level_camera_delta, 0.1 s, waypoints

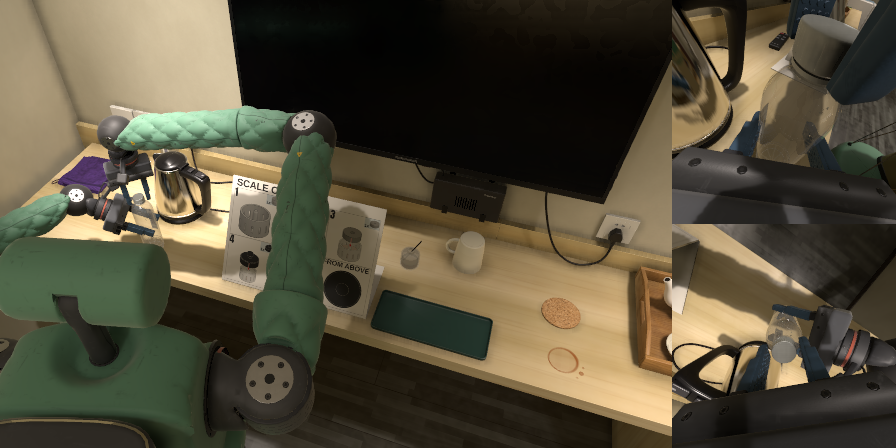R -533 1002 1112, 0 100 0, -91 0 -42, 39. L -519 1109 1113, 88 47 2, 2 0 -100, 53. Base. Camera 1205, 0 70 71, 100 0 0

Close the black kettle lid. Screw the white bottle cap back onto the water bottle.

R499500500500450501500 L500501500500500500495 B500500500
